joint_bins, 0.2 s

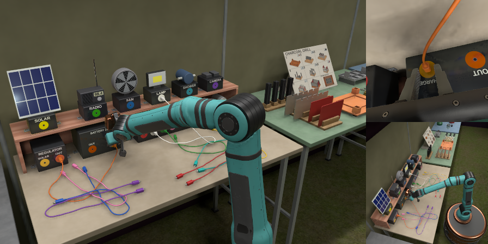R joints -34 4 112 -38 23 49, 722 378 55, 71 18 -68, -25 97 0, 28. Base. Camera -638 446 819, 86 -25 -45, -28 -96 -1

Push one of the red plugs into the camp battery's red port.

129 116 135 148 127 102 65 128 128 128
